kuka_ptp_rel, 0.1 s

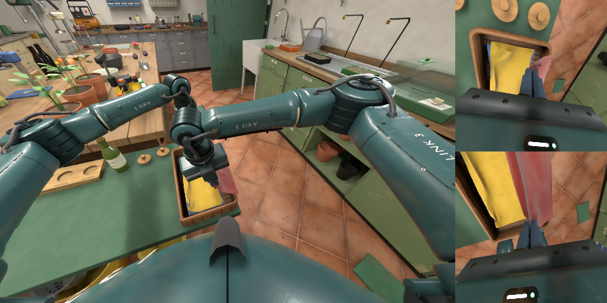R joints 95 2 -98 98 -90 92 76, 366 41 916, 7 -17 -98, 34 -92 18, 2. L joints 80 27 -77 77 -96 86 67, 558 107 917, 6 -18 -98, 33 -93 19, 2. Torso joints 365. Base. Head 0 45. Camera 111 0 1296, 71 0 -71, 0 -100 0

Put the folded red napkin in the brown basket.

R: PTP_REL {A1 -0.16, A2 -1.72, A3 -0.51, A4 -1.21, A5 -0.07, A6 0.45, A7 0.50}
R: GRIP(5.6)
L: PTP_REL {A1 -0.60, A2 1.06, A3 0.14, A4 0.67, A5 0.08, A6 -0.57, A7 -0.43}
L: GRIP(0.0)
